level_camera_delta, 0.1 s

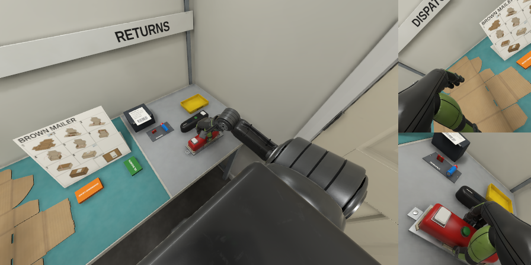R 25 555 414, -1 100 -1, -63 0 78, 43, tips 15 17 124, 20 75 125, 4 75 125, -13 75 122, -28 74 109. L -552 322 -93, 0 100 0, 62 0 -78, 96, tips 15 12 123, 21 -106 124, 4 -106 125, -13 -107 122, -28 -104 102. Base. Head -39 52. Camera 595, 0 78 62, 100 0 0

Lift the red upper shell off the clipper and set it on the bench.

R500497500500500500485t507556473i500468489m501482494r500492498l500497500 L500500500 B500500500
